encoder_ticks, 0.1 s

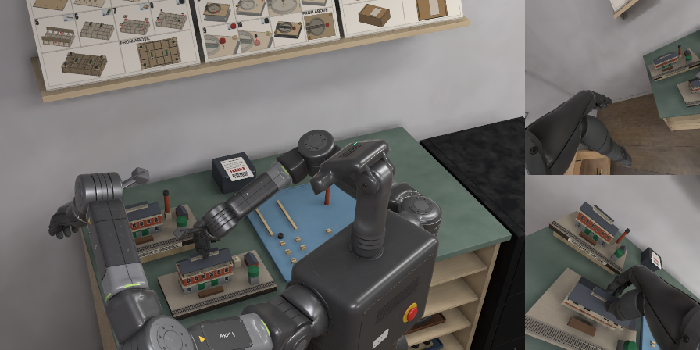R joints 93 9 -109 91 57 -83 113, 505 3 130, 0 2 -100, 92 -40 0, 7, tips 15 36 125, 24 57 126, 6 58 125, -10 42 56, -21 39 54. L joints 5 119 25 101 113 -76 23, 382 396 501, 0 0 -100, -100 0 0, 96, tips 15 12 123, 21 -106 124, 4 -106 125, -13 -107 122, -28 -104 102. Torso joints 391. Base. Camera -587 888 1454, 56 -57 -60, -71 -71 1
3104,2148,807,3079,2693,1107,3338,7,15,36,125,24,57,126,6,58,125,-10,42,56,-21,39,54,2103,3406,2335,3196,3333,1183,2304,96,15,12,123,21,-106,124,4,-106,125,-13,-107,122,-28,-104,102,391,0,0,2048

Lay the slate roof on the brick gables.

3099,2146,804,3076,2689,1109,3340,0,18,59,116,22,46,122,5,49,121,-10,43,56,-20,38,54,2103,3406,2335,3196,3333,1183,2304,96,15,12,123,21,-106,124,4,-106,125,-13,-107,122,-28,-104,102,391,0,0,2048
